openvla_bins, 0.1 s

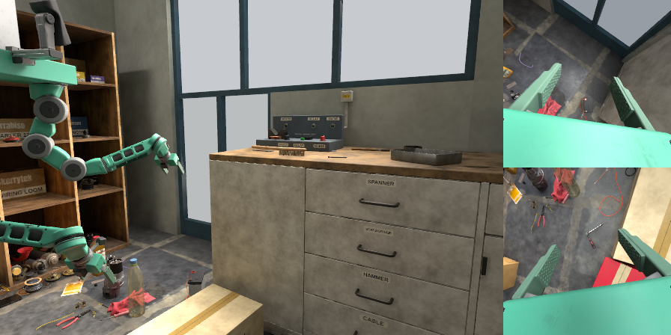R -554 398 1144, 2 72 69, 99 10 -13, 104. L -427 25 1757, 17 59 79, 98 1 -22, 86. Base. Camera 988, -1 -99 -15

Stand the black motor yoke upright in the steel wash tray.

128 128 128 128 128 128 255 115 141 128 127 125 128 211 128 128 128
